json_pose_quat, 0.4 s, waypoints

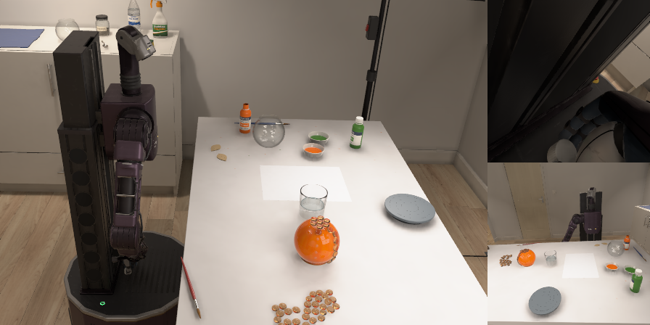R -9 -47 288, -10 -3 -99, -32 95 1, 21, tips 12 22 104, 17 55 105, 4 56 105, -10 50 103, -24 52 92. Camera 342 -1593 1658, 5 87 -50, 100 -3 4
{"arm": {"position": [-0.009, -0.047, 0.288], "rotation": [0.054, 0.163, -0.985, 0.006], "gripper": 0.021, "thumb": [0.012, 0.022, 0.104], "index": [0.017, 0.055, 0.105], "middle": [0.004, 0.056, 0.105], "ring": [-0.010, 0.050, 0.103], "little": [-0.024, 0.052, 0.092]}}

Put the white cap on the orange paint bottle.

{"arm": {"position": [0.026, -0.051, 0.342], "rotation": [0.060, 0.139, -0.987, -0.050], "gripper": 0.005, "thumb": [0.013, 0.035, 0.101], "index": [0.017, 0.048, 0.103], "middle": [0.003, 0.053, 0.104]}}
